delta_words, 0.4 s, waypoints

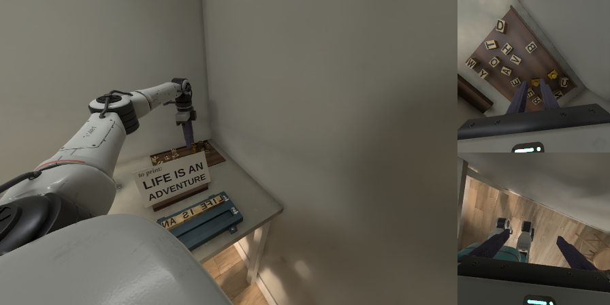R 272 230 -76, 0 100 0, 70 0 -71, 128. L -190 379 650, 0 100 0, 5 0 100, 33. Base. Head 45 34. Camera 456, 0 56 83, 100 0 0

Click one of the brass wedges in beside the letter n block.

R left 1 up 1 near 1 tipaway 0 L left 1 up 1 near 1 tipaway 0 B511500500 E499500
